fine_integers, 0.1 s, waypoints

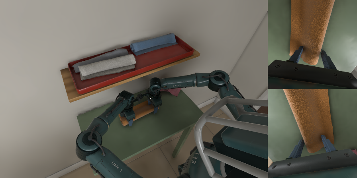R 519 -34 19, 0 0 -100, 100 0 0, 61. L 510 142 18, 0 1 -100, -100 0 0, 62. Base. Camera 53 316 836, 60 -29 -75, -44 -90 -1
51894,-3379,1914,22182,22245,-14,6104,50950,14167,1769,-22137,22187,53,6221,0,0,0

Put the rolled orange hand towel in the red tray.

51893,-3381,1836,22139,22231,103,5405,50984,14168,1697,-22134,22180,-9,5520,1,23,-1
